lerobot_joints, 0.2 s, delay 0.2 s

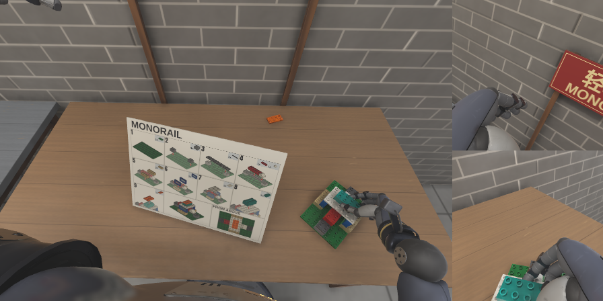R joints -26 15 11 128 21 -52 53, 420 -276 97, 39 51 -77, 78 -62 -2, 16, tips 14 24 124, 15 65 125, 7 45 63, -10 43 56, -22 42 51. L joints 13 79 40 139 67 -94 110, 420 369 560, 73 -39 -56, -52 -85 -8, 96, tips 15 12 123, 21 -106 124, 4 -106 125, -13 -107 122, -28 -104 102. Torso joints 780. Base. Head 13 55. Camera 120 16 680, 55 12 -82, 22 -98 0
{"right_j1.pos": -25.7, "right_j2.pos": 15.2, "right_j3.pos": 11.3, "right_j4.pos": 127.6, "right_j5.pos": 20.7, "right_j6.pos": -52.1, "right_j7.pos": 53.0, "right_grip.pos": 16, "right_thumb_x.pos": 14.5, "right_thumb_y.pos": 24.4, "right_thumb_z.pos": 124.4, "right_index_x.pos": 14.9, "right_index_y.pos": 65.2, "right_index_z.pos": 125.3, "right_middle_x.pos": 6.6, "right_middle_y.pos": 44.8, "right_middle_z.pos": 62.9, "right_ring_x.pos": -10.4, "right_ring_y.pos": 43.0, "right_ring_z.pos": 55.8, "right_little_x.pos": -21.9, "right_little_y.pos": 41.6, "right_little_z.pos": 51.1, "left_j1.pos": 13.4, "left_j2.pos": 78.5, "left_j3.pos": 40.2, "left_j4.pos": 139.4, "left_j5.pos": 66.7, "left_j6.pos": -94.3, "left_j7.pos": 110.5, "left_grip.pos": 100, "left_thumb_x.pos": 15.0, "left_thumb_y.pos": 12.0, "left_thumb_z.pos": 123.1, "left_index_x.pos": 21.1, "left_index_y.pos": -105.6, "left_index_z.pos": 124.2, "left_middle_x.pos": 4.0, "left_middle_y.pos": -106.2, "left_middle_z.pos": 125.3, "left_ring_x.pos": -12.6, "left_ring_y.pos": -106.9, "left_ring_z.pos": 121.5, "left_little_x.pos": -28.2, "left_little_y.pos": -104.4, "left_little_z.pos": 102.2, "t1.pos": 780.4, "forward.pos": 0.0, "left.pos": 0.0, "turn_left.pos": 0.0, "pan.pos": 12.6, "tilt.pos": 55.4}

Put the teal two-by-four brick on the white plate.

{"right_j1.pos": -26.2, "right_j2.pos": 16.2, "right_j3.pos": 11.1, "right_j4.pos": 126.7, "right_j5.pos": 22.2, "right_j6.pos": -50.0, "right_j7.pos": 51.8, "right_grip.pos": 0, "right_thumb_x.pos": 16.5, "right_thumb_y.pos": 43.3, "right_thumb_z.pos": 119.4, "right_index_x.pos": 17.9, "right_index_y.pos": 47.2, "right_index_z.pos": 119.3, "right_middle_x.pos": 6.6, "right_middle_y.pos": 44.6, "right_middle_z.pos": 63.1, "right_ring_x.pos": -10.6, "right_ring_y.pos": 42.7, "right_ring_z.pos": 55.7, "right_little_x.pos": -21.2, "right_little_y.pos": 40.8, "right_little_z.pos": 51.5, "left_j1.pos": 13.3, "left_j2.pos": 78.5, "left_j3.pos": 40.2, "left_j4.pos": 139.4, "left_j5.pos": 66.7, "left_j6.pos": -94.4, "left_j7.pos": 110.5, "left_grip.pos": 100, "left_thumb_x.pos": 15.0, "left_thumb_y.pos": 12.0, "left_thumb_z.pos": 123.1, "left_index_x.pos": 21.1, "left_index_y.pos": -105.6, "left_index_z.pos": 124.2, "left_middle_x.pos": 4.0, "left_middle_y.pos": -106.2, "left_middle_z.pos": 125.3, "left_ring_x.pos": -12.6, "left_ring_y.pos": -106.9, "left_ring_z.pos": 121.5, "left_little_x.pos": -28.2, "left_little_y.pos": -104.4, "left_little_z.pos": 102.2, "t1.pos": 780.4, "forward.pos": 0.0, "left.pos": 0.0, "turn_left.pos": 0.0, "pan.pos": 12.6, "tilt.pos": 55.4}
